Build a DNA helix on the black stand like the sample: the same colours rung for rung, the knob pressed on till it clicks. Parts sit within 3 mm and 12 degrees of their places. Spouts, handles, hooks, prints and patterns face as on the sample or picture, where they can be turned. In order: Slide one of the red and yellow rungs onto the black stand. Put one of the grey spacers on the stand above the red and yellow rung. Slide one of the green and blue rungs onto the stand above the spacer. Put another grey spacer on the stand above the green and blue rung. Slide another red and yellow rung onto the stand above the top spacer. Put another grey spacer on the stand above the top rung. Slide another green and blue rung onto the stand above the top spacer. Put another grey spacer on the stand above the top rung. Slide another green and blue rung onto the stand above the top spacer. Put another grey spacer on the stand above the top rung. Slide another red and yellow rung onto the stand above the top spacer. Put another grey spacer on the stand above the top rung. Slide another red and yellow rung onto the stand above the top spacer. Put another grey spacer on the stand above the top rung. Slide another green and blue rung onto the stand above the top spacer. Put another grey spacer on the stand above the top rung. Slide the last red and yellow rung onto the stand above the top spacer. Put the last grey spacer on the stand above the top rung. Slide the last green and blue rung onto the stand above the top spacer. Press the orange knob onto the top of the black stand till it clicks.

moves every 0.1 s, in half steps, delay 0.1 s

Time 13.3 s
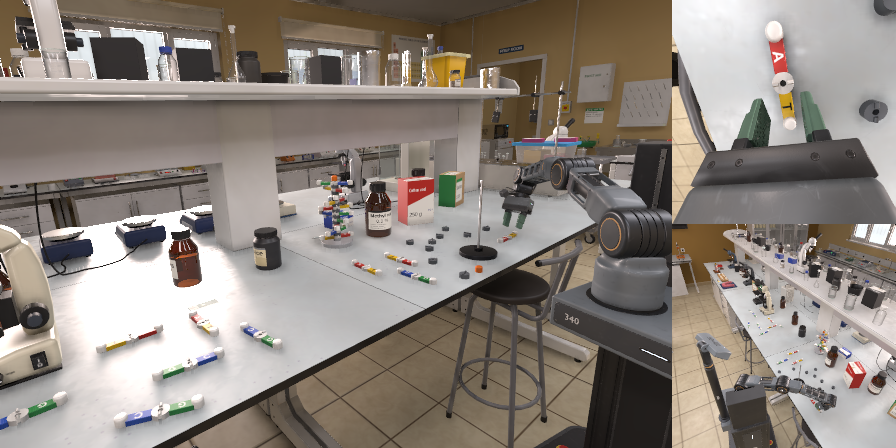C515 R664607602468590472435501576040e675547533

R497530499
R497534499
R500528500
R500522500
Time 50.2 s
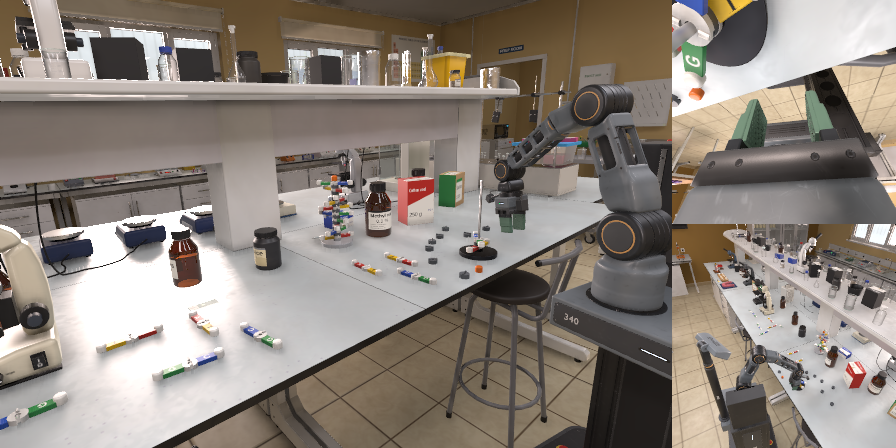C515 R643594550510598483585500553050e660500490

R569494569474432469500
R566494576480432467500
R564494580485432467500
R563494585489432466500
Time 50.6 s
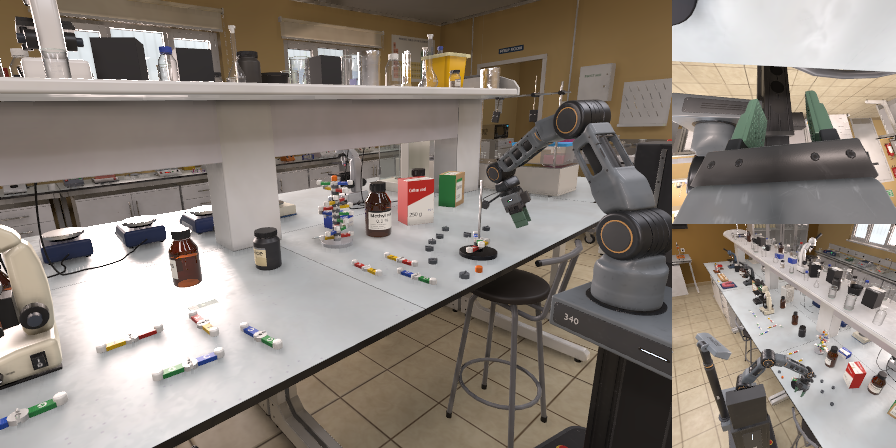C515 R658592564540589476551500586050e658508504

R563494588494432466500
R562492594498430465500
R558492596502432467500
R557492597505432468500
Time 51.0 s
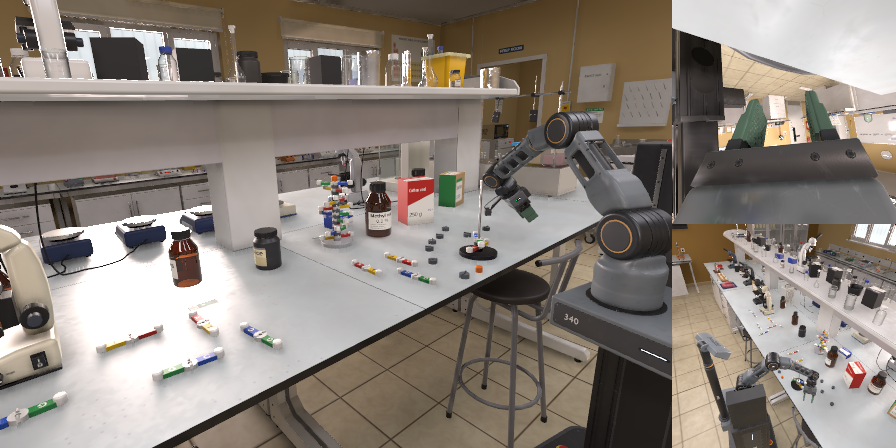C515 R672591583566575497504500600050e657514511

R558492599509432470500
R554492596512434472500
R545494588514440478500
R534494574513450484500
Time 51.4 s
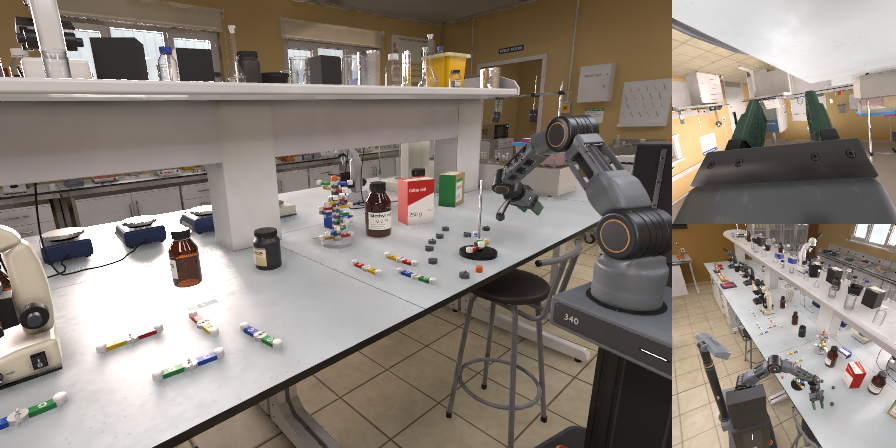C515 R684589603574559534458500591050e660517515

R521496551509462489500
R509498530505474494500
R500500514
R499500506
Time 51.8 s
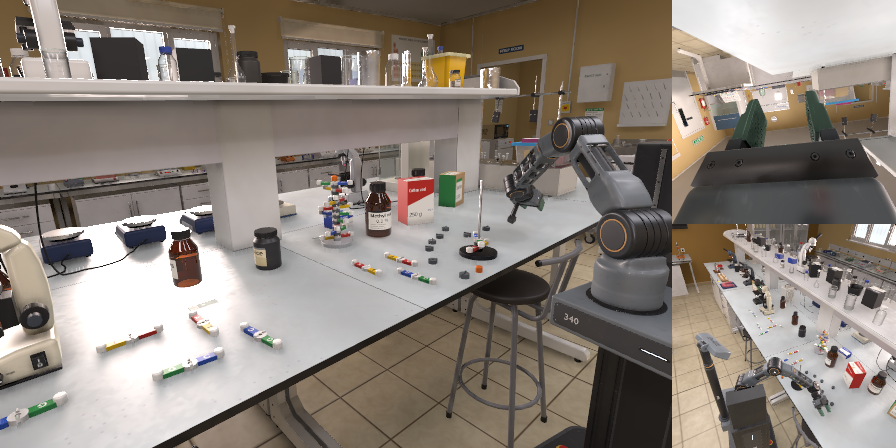C515 R690589614566550557435499576050e664517516

hold
hold
B500500501
B497500511
